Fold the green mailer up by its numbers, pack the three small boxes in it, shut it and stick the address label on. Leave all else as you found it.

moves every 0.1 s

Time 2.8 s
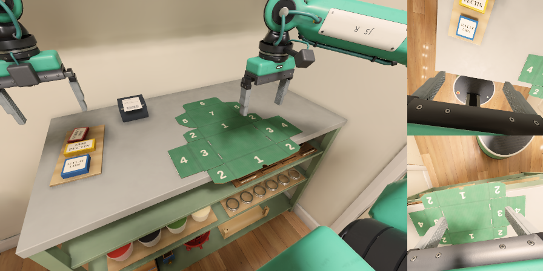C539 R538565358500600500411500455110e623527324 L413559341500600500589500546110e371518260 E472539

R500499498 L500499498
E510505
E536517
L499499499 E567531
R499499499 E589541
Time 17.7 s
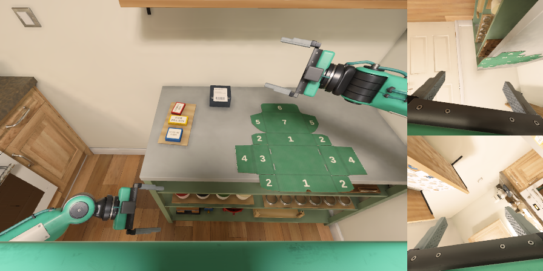C552 R550574373417505555473584452110e655558272 L465653295586549513500474597110e352610225 E500552

R517533523453520526500e498511504
R517535520454521527500
R518537517455522527500
R519541513455523528500e498509504
R521544509456525529500e497512504
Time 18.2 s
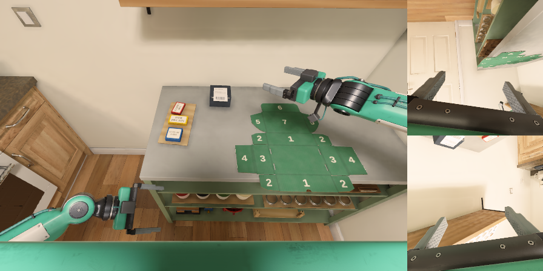C552 R560595384437525574423497436110e654563274 L465652295586549513500474597110e352610225 E500552

R524548505455529529500e499516500
R527549498455531527500e499518498
R527547491457530524500e500516496
R524543484460528521500e500516495
R519538478463526519500e500516494
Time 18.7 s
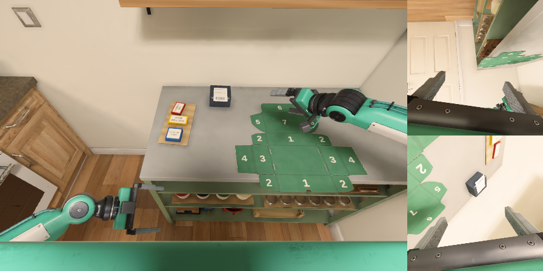C552 R574621381459561568427433516110e654572272 L465653295586549513500474597110e352610225 E500552

R515536472465524518500e500515493
R511531469466522516500e500512494
R508526467468520513500e500511494
R505520467471518511500e499510496
R502517466472516511500e499511495
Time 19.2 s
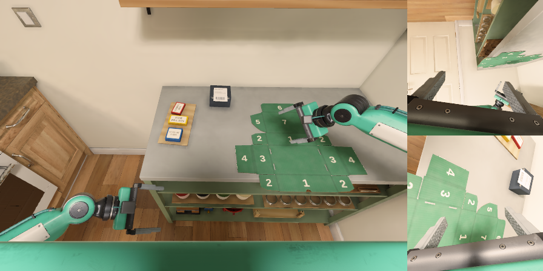C552 R580638364461584538467449579110e654579268 L465652295586549513500474597110e352610225 E500552

R501512468475514510500e499509495
R500508471477512508500e499509496
R500505473480509506500e499507497
R499503476483508505500e500505496
R499501479485507504500e500505496
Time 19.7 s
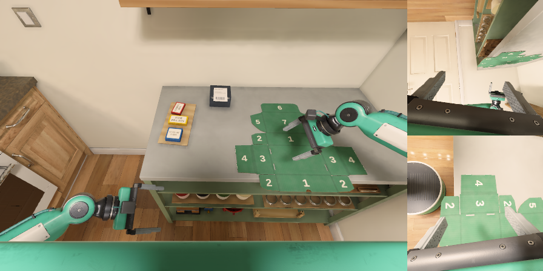C552 R580643349454588511493484598110e654582264 L465653295586549513500474597110e352610225 E500552

R499501483487505504500e499505499
R499499487491503503500e499504499
R500499491494502502500
R500499495497502501500
hold
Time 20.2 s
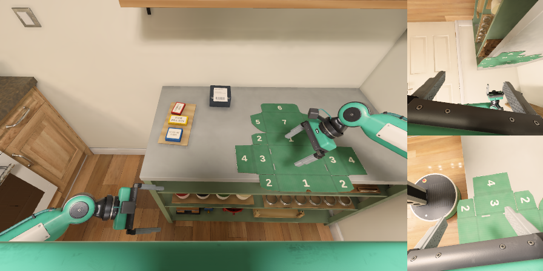C552 R580643343450586501500500600110e654584263 L465653295586549513500474597110e352610225 E500552

R499499498
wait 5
R500498498
hold
hold
hold
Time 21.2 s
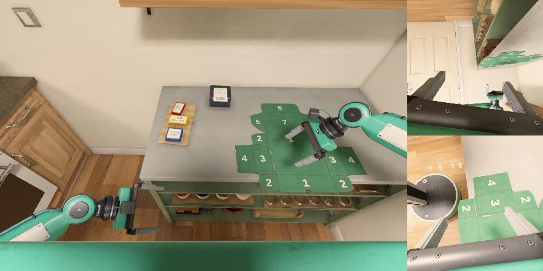C552 R580643343450587501501500600110e654583263 L465653295586549513500474597110e352610225 E500552

B501497500
B505490500
B510479499
B516468498
B520458498
